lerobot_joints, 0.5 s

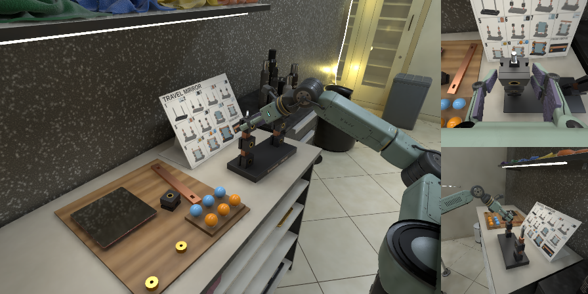R joints 94 93 -68 98 -93 62 12, 756 -381 207, 76 -8 -64, -10 -99 0, 66. Torso joints 617. Base. Camera 320 401 625, 51 -70 -50, -81 -59 1
{"j1.pos": 94.0, "j2.pos": 93.1, "j3.pos": -67.8, "j4.pos": 97.8, "j5.pos": -93.3, "j6.pos": 62.2, "j7.pos": 12.1, "grip.pos": 55, "t1.pos": 617.3, "forward.pos": 0.0, "left.pos": 0.0, "turn_left.pos": 0.0}

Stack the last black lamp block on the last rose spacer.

{"j1.pos": 98.1, "j2.pos": 96.5, "j3.pos": -63.2, "j4.pos": 100.9, "j5.pos": -86.5, "j6.pos": 68.8, "j7.pos": 12.2, "grip.pos": 52, "t1.pos": 617.2, "forward.pos": 0.2, "left.pos": 0.1, "turn_left.pos": 0.0}
